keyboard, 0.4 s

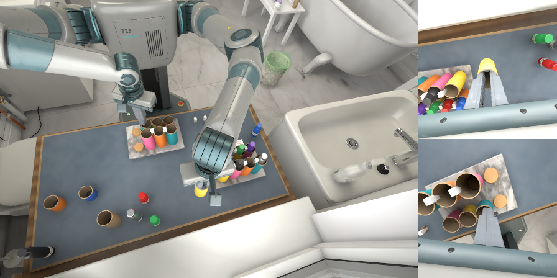R -184 674 429, 0 100 1, -97 0 23, 0. L 47 615 170, 0 100 0, -96 0 -28, 12. Base. Camera 778, 10 88 47, 99 -11 0

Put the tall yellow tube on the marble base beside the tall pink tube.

R> a52 r13 s62 e1 L> a73 r30 w25 z5
